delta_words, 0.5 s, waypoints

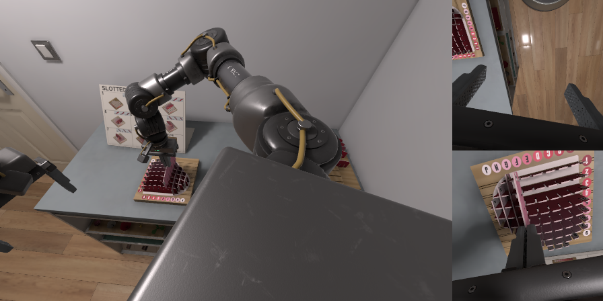R -229 588 444, 1 100 1, -100 1 9, 1. L -344 337 140, 0 100 0, -41 0 -91, 110. Base. Head -66 49. Camera 730, 0 75 66, 100 0 0

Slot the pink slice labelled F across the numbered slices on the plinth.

R down 14 tipaway 0 close 1 L right 0 B500500500
